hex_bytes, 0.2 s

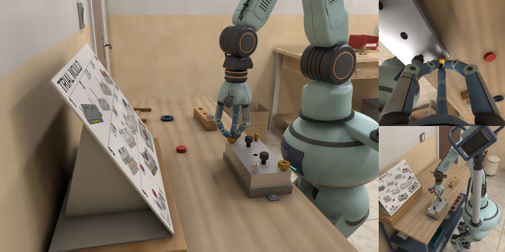R 123 336 825, -1 100 0, -67 -1 75, 11, tips 0 -14 147, 11 8 146, -12 6 146. Base. Camera 428, 0 36 93, 100 0 0

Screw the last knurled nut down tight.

8068007FC8077F9D66E3580080080080D7F88137FC812806800800800
